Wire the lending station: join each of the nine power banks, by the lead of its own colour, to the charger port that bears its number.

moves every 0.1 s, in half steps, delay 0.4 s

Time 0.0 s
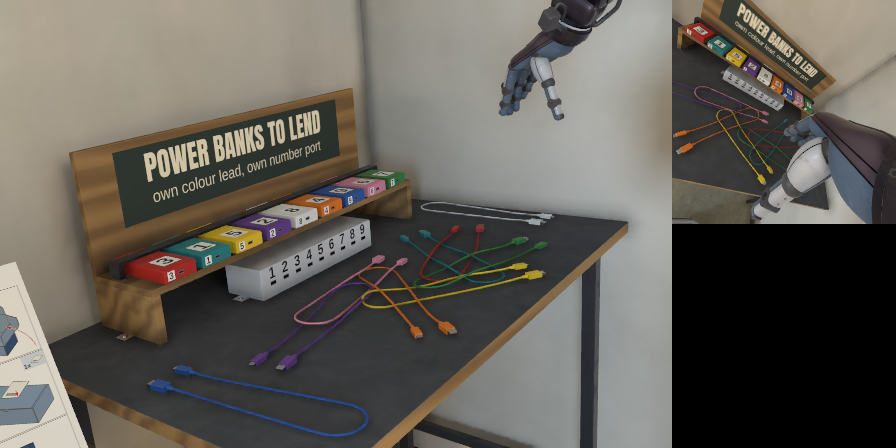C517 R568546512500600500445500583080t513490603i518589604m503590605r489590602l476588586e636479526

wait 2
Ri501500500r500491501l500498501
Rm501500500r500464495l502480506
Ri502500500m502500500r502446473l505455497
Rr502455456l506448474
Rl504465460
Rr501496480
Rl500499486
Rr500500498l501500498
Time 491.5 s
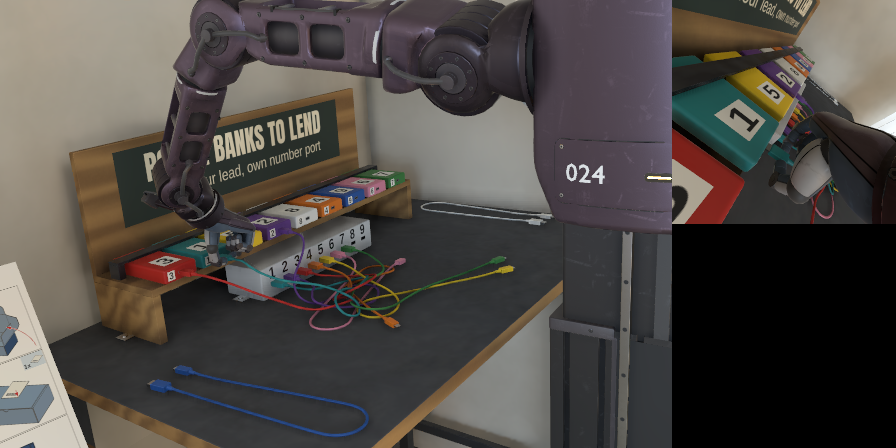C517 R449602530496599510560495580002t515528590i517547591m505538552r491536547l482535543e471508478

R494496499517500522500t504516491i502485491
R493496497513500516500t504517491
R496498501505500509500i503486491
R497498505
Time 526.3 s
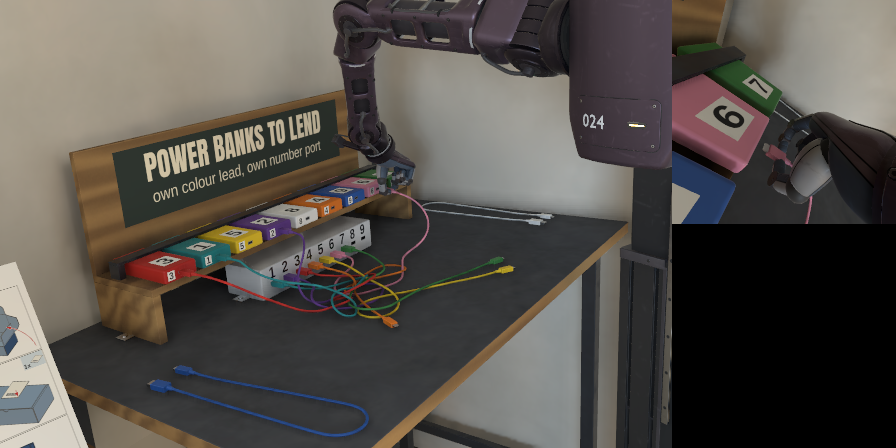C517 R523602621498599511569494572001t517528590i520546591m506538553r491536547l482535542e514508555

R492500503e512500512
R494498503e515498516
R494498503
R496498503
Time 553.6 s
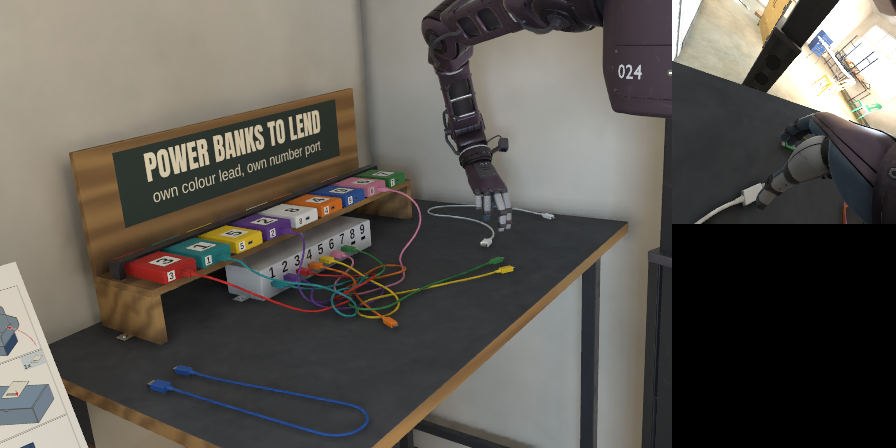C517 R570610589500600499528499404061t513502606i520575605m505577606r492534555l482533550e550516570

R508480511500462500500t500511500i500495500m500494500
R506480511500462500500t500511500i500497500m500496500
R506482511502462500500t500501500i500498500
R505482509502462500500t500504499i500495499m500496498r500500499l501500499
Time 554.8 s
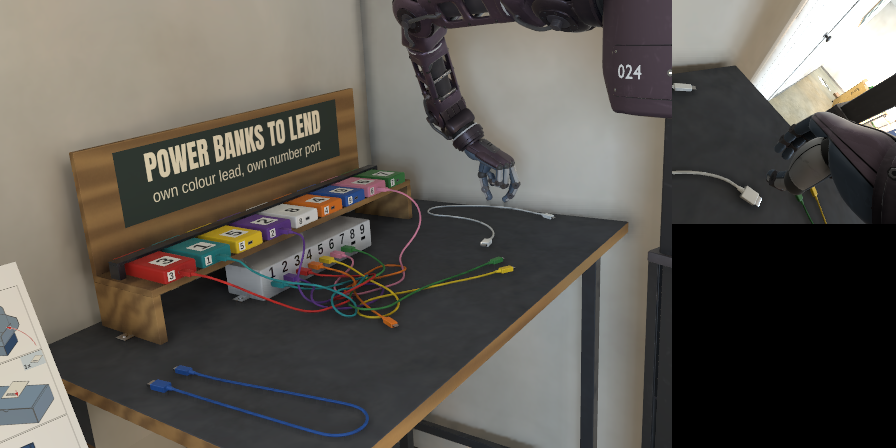C517 R574600598500600499590500457020t513522604i520555605m505555605r492534555l482533550e537505564

R508482511500464500500e499476496
R508482511500462500500
R507482509500462500500t500500499
R507482509502462500500
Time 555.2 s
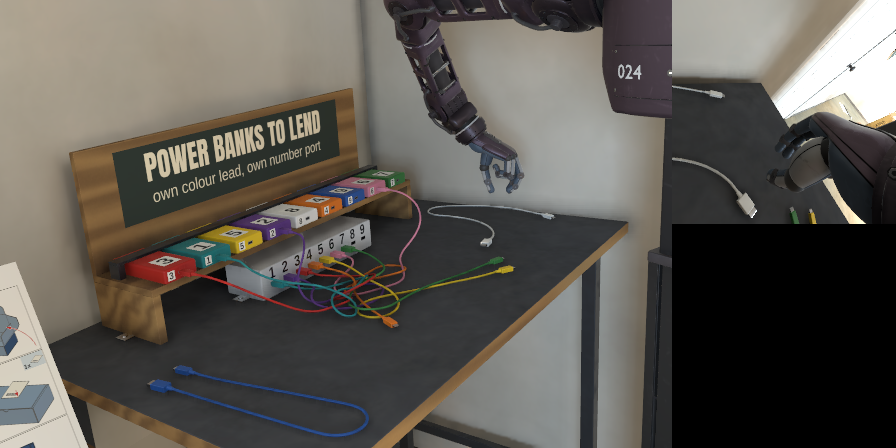C517 R576596600500600500599500484022t513522605i520556605m505556605r492534556l482533551e534501561

R505482509502464500500
R505482509500462500500
R506480511500462500500
R508482511500464500500
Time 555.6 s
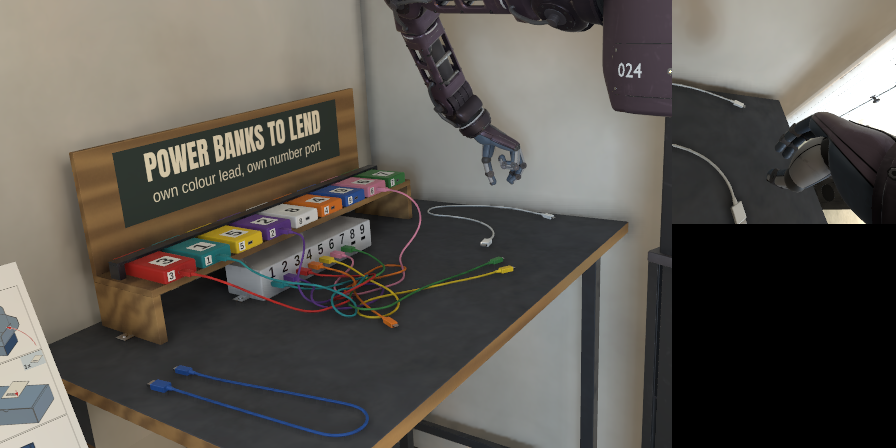C517 R577592603500600500599500511022t513522605i520556605m505556605r492534556l482533550e533497560

R508482511500464500500
R508482511500462500500
R505484509502462500500
R503490506502462500500
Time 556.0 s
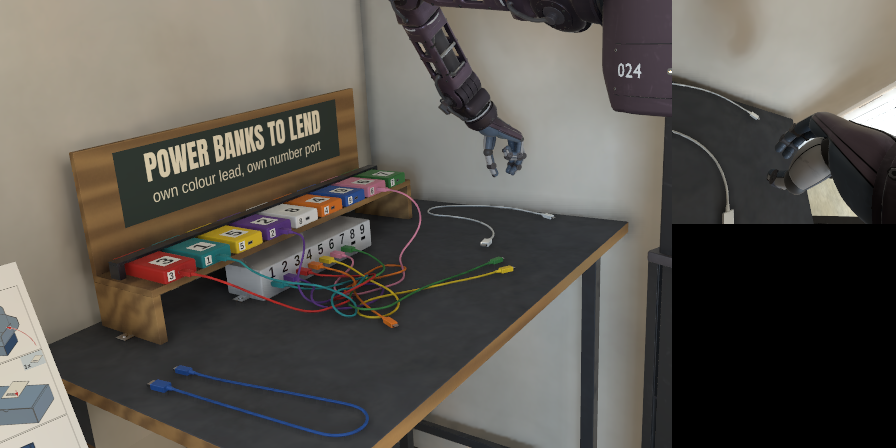C517 R578589606500600500592500539022t513522604i520556605m505556605r492534556l482533550e533493560

R500498500500462500500
R497506494500464500500
R495512493500464500500
R493514491500462500500
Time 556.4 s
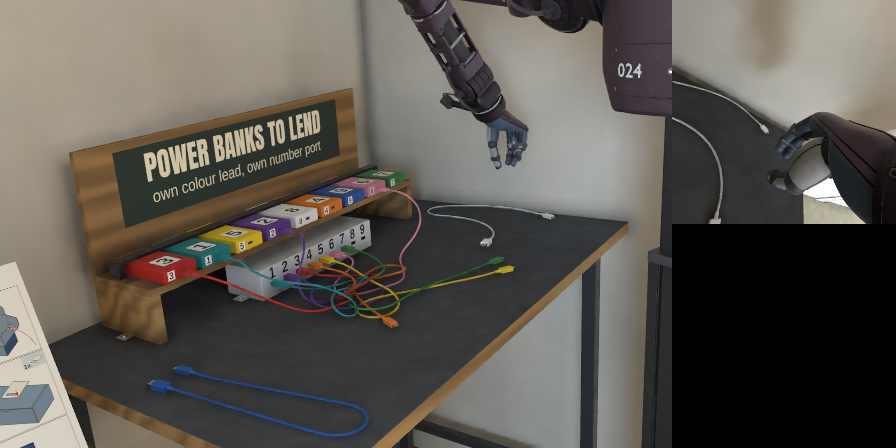C517 R580586608500600500578500563022t513522604i520556605m505556605r492534556l482533550e535489561

R492516489500462502500
R492516489500464502500
R492516489500464500500
R492518489500462500500
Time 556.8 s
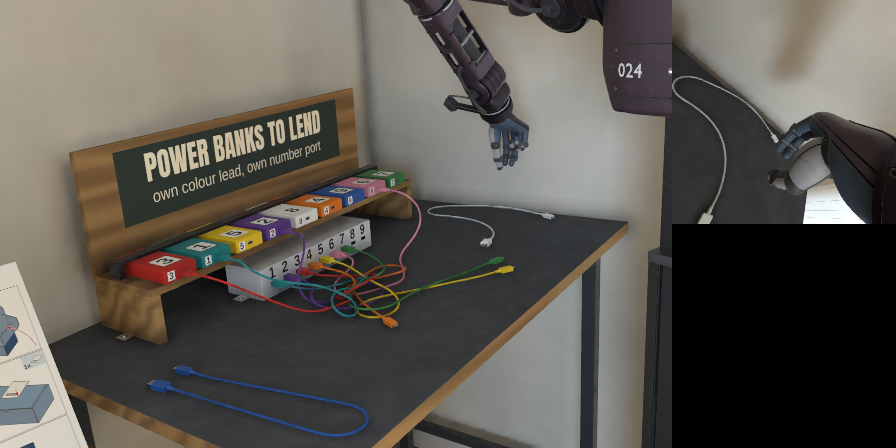C517 R579587608500600500558500582022t513522604i520556605m505556605r492534556l482533550e536491562

R492518489502462500500
R492516489502462500500
R492516489500462500500
R492516489500464500500
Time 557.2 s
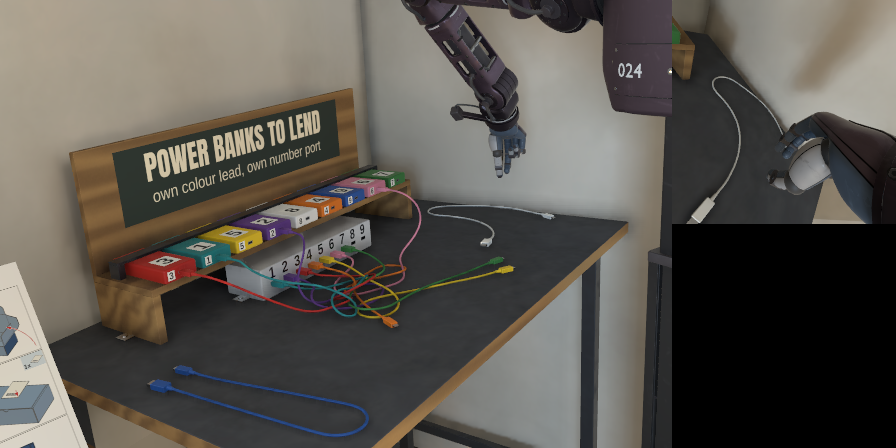C517 R577591606500600499533501594022t513522604i520556605m505556605r492534556l482533550e537495563

R492516489500462500500
R492518489500462500500
R492516489500464502500
R492516489500462502500
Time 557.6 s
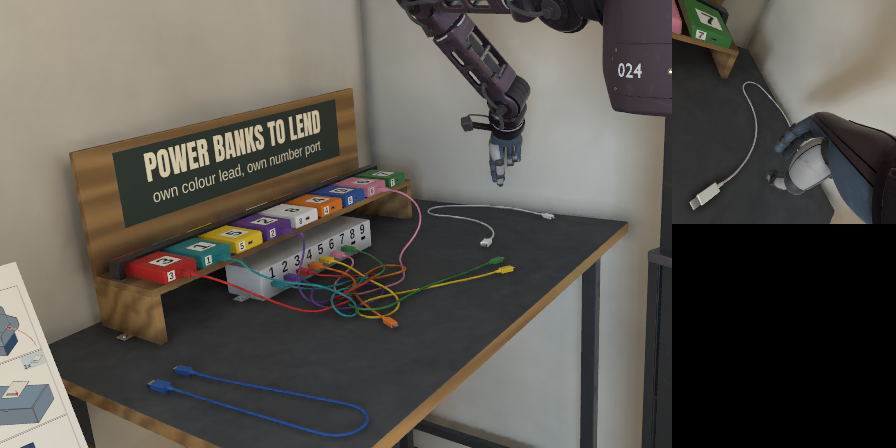C517 R576595605500600500505500600022t513522604i520556605m505556605r492534556l482533550e539500565

R492516489500462500500
R492516489500462500500
R492516489500464500500
R490516489500462500500
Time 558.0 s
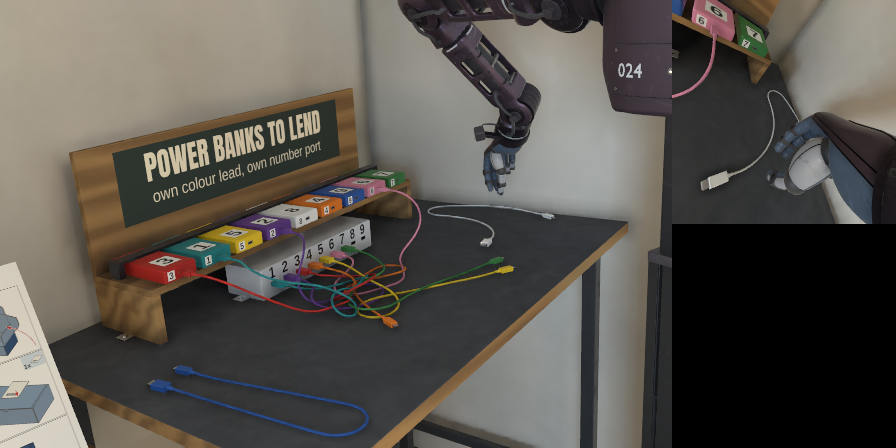C517 R574599603500600500478500598022t513522604i520556605m505556605r492534556l482533550e542505567

R490518489500462500500
R492518489500462500500
R492516489500464500500
R492516489500464502500
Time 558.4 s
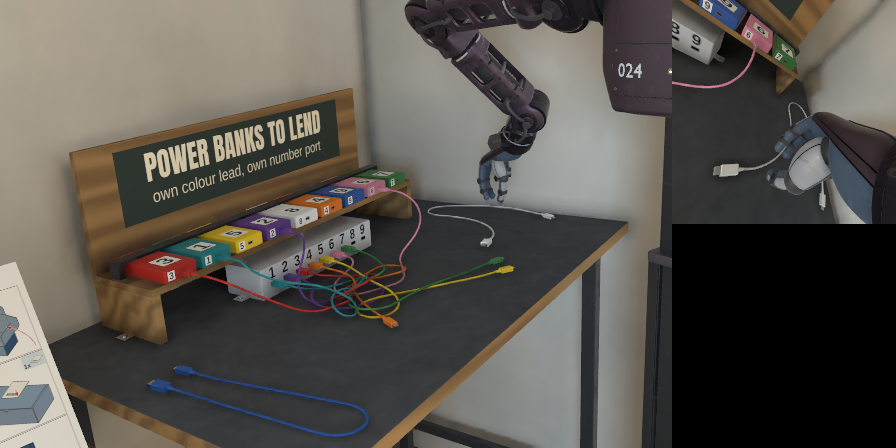C517 R572602601500600500452501588022t513522604i520556605m505556605r492534556l482533550e545510568

R493514491500464502500
R495514491500468500500
R495510493500476500500
R495506495500484500500
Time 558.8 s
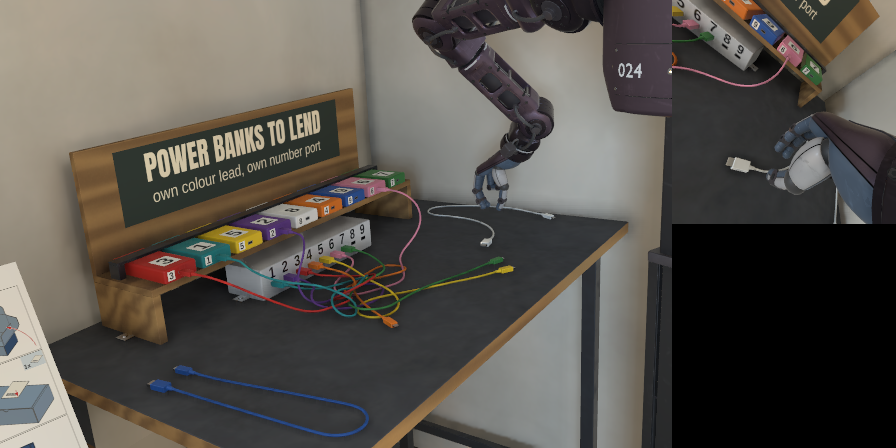C517 R570606599500600500429501571022t513522604i520556605m505556605r492534556l482533550e548514569

hold
hold
R499498496
hold
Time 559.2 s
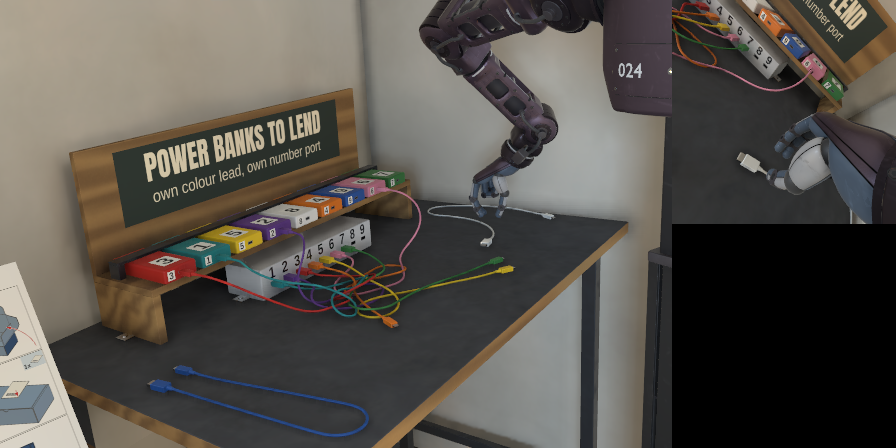C517 R569609598500600499416500554022t513522604i520556605m505556605r492534556l482533550e550517570

R497502496
R495514495502498500500
R493526493502496500500
R493536491500494500500
R493542491500494500500
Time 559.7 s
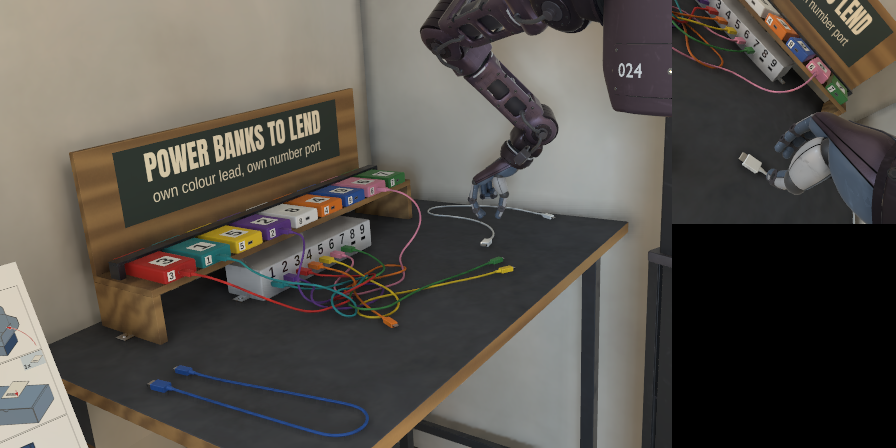C517 R569610598500600499415500553022t513522604i520556605m505556605r492534556l482533550e550517570

R495538493
R497530496e505528495
R497520496
R497512496
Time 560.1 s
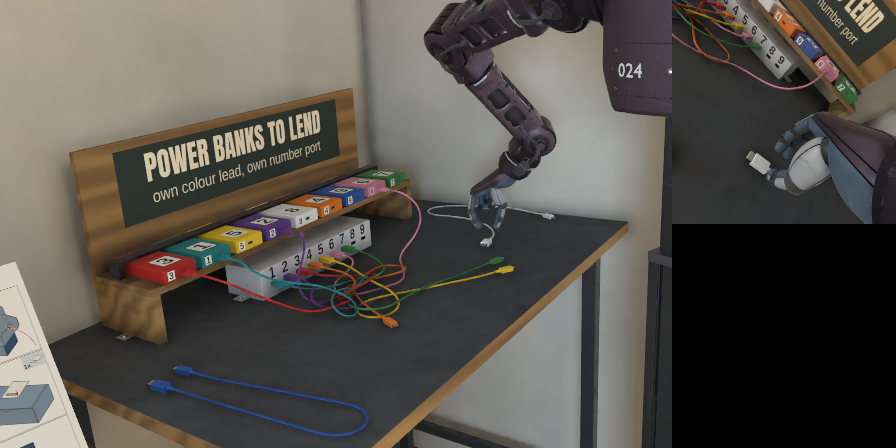C517 R568617597500600500413500550022t513522604i520556605m505556605r492534556l482533550e552522570

R502506498
hold
R500500498
Rt500505499i500498499m500498499r500500499
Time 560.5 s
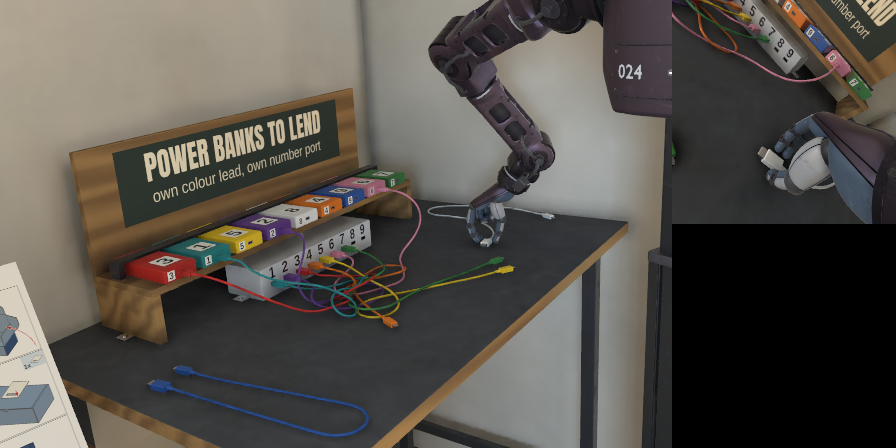C517 R567622597500600500413500549022t513522604i520556605m505556605r492534556l482533550e553526569

Rt501511498i500495499m500495499r500500497l500500498
Rt502518495i499492498m500492497l501500498
R500498500t502518494i499491498m500491497
Rt501516494i499491498m499491497r500500498l501501498
Rr500500498
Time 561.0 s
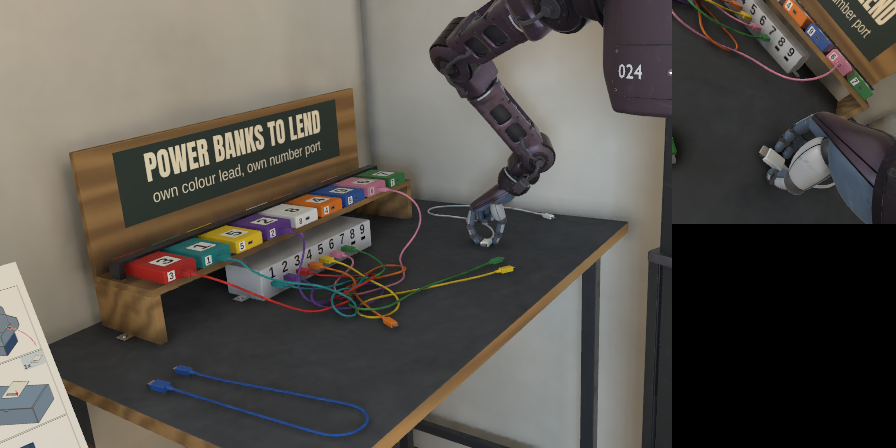C517 R567622597500600500413500549016t513525603i520555604m505555604r492534555l482533549e554526569

Rt501516494i499490497m499491497r500500498l500500498
Rt501517494m500490497r500500498l500500498
Rm500490496r500500498
hold
